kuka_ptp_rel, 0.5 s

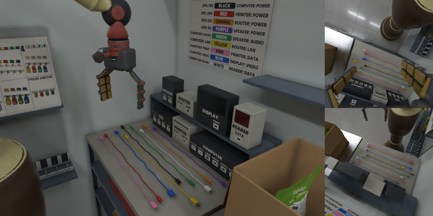R joints 42 0 17 107 0 56 -42, 382 -311 363, 0 0 -100, 0 100 0, 132. Torso joints 389. Base. Camera -157 -809 660, 77 50 -40, 54 -84 0

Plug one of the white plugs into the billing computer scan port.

PTP_REL {A1 0.17, A2 -0.32, A3 0.01, A4 0.29, A5 0.08, A6 -0.08, A7 -0.21}
SET_base({forward 50.7, left -44.3, turn_left -13.81})
